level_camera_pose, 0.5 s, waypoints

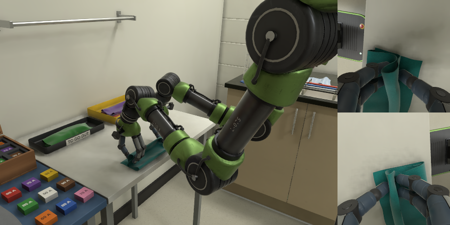R -17 525 1042, 14 99 -10, 76 -17 -63, 9, tips 0 -14 145, 12 12 146, -12 12 146. L -115 524 878, 14 99 -10, -86 17 49, 10, tips 0 14 145, 12 -13 146, -12 -13 147. Base. Camera 549, 1 37 93, 100 -2 0
R496631511514599490576483437009t500500500i500500500m500500500 L471631469514599490414517549010t500500500i500500500m500500500 B500500500

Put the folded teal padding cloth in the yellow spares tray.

R493631513514599490576483437025t500494500i500507500m500507500 L468631471514599490414517549025t500506500i500494500m500494500
